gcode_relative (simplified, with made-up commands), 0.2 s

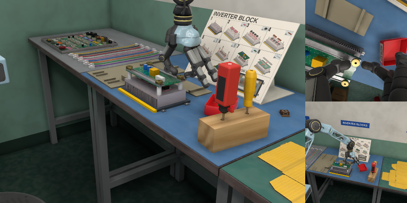R 665 -368 93, 0 1 -100, 27 -96 -1, 26, tips 0 -26 158, 30 114 166, 0 24 161, -30 111 168. Base. Camera -87 -1140 457, 58 71 -40, 78 -63 0

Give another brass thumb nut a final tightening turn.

M100 (index) 0.0 5.0 -4.3
M100 (ring) 0.0 3.1 -2.2
